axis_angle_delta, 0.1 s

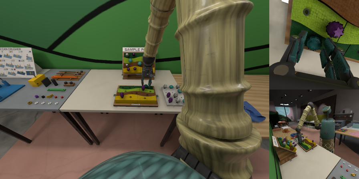R 617 -412 66, 0 0 -100, 49 87 0, 43. Base. Head -28 41. Camera 125 -40 535, 67 -35 -66, -47 -88 0

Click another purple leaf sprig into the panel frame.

position: -0.3 -0.2 3.2
head: 0.1 0.0
